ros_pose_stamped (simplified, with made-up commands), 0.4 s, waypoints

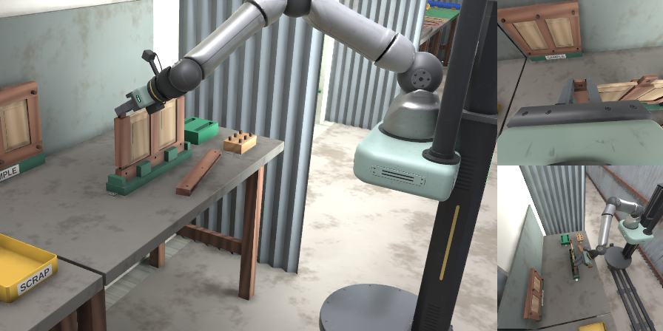R 704 382 234, 84 0 -54, 0 -100 0, 23. Base. Camera -182 1504 690, 39 -83 -39, -89 -44 6
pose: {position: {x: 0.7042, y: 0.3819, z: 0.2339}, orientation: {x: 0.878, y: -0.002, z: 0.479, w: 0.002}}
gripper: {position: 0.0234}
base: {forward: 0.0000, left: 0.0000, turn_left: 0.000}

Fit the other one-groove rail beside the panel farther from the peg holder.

pose: {position: {x: 0.7033, y: 0.3825, z: 0.2043}, orientation: {x: 0.887, y: -0.001, z: 0.461, w: 0.001}}
gripper: {position: 0.0000}
base: {forward: 0.0000, left: 0.0002, turn_left: 0.000}
